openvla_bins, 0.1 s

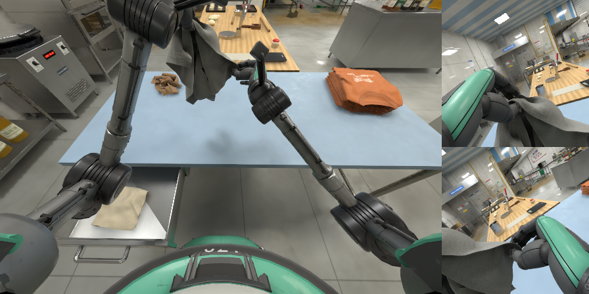R 45 -240 463, -66 -38 65, 68 -67 30, 0, tips 16 44 122, 21 58 125, 4 55 124, -13 53 122, -28 55 109. L -74 -308 368, 15 -16 98, 17 98 13, 1, tips 16 -43 122, 22 -59 125, 5 -58 125, -13 -54 121, -27 -56 109. Base. Head 0 48. Camera 1333, 0 -61 -80

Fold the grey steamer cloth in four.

132 126 125 130 131 122 0 128 128 128 128 128 128 128 128 128 128 128 128 128 128 128 127 129 130 127 135 125 0 128 128 128 128 128 128 128 128 128 128 128 128 128 128 128 128 128 128 128 128
